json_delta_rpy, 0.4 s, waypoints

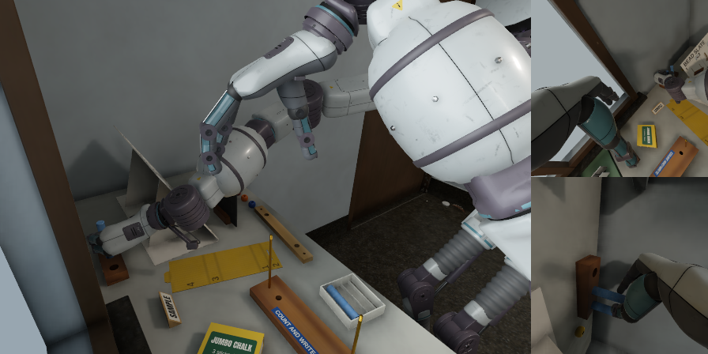R 1103 -106 876, 55 -73 -41, 80 60 0, 13, tips 21 34 153, 23 81 155, 9 54 93. L 772 205 1210, 0 0 -100, -100 0 0, 119, tips 22 14 152, 30 -130 154, 6 -130 154. Base. Camera 874 630 1400, -21 -86 -46, -97 23 2

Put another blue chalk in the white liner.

{"right": {"position": {"x": -0.3, "y": -0.6, "z": 11.3}, "rotation": {"roll": 0.0, "pitch": -0.1, "yaw": 0.0}, "grip": 0.00, "thumb": {"thumb_x": 0.1, "thumb_y": 4.0, "thumb_z": -0.7}, "index": {"index_x": 1.4, "index_y": -8.6, "index_z": 0.1}, "middle": {"middle_x": 0.0, "middle_y": 0.0, "middle_z": 0.1}}, "left": {"position": {"x": -0.6, "y": 0.2, "z": 0.4}}, "base": {"forward": -0.1, "left": 0.0, "turn_left": 0.0}}
